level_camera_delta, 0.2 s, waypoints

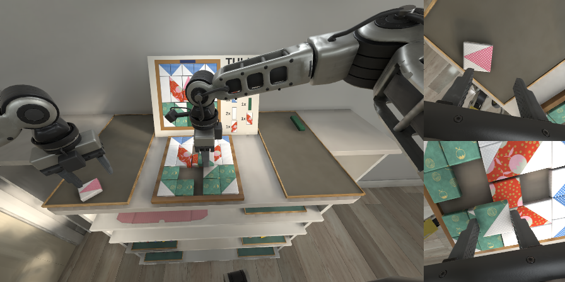R -18 342 309, 1 100 0, -3 0 100, 48. L -313 340 236, -2 100 2, 81 0 58, 61. Base. Head -11 42. Camera 409, 0 67 74, 100 0 0

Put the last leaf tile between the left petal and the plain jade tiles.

R457510481500500501488 L474509494498491499500 B500500500 E501500
